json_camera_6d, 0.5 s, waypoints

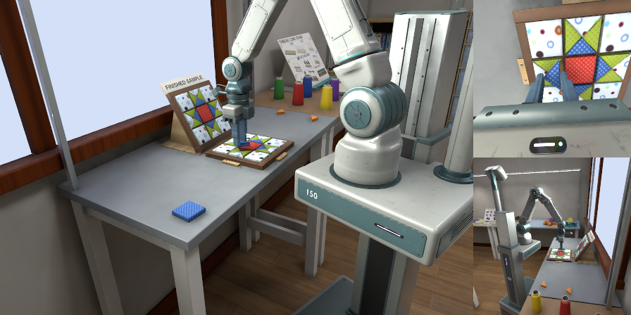R 11 -56 1090, 4 91 41, 55 -36 75, 27. Base. Camera 1300, -4 -91 -41
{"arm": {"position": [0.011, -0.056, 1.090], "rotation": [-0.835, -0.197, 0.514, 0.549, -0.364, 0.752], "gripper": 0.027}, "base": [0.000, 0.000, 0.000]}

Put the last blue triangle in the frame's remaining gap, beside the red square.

{"arm": {"position": [0.020, -0.049, 1.097], "rotation": [-0.834, -0.194, 0.516, 0.549, -0.367, 0.751], "gripper": 0.000}, "base": [0.000, 0.000, 0.000]}
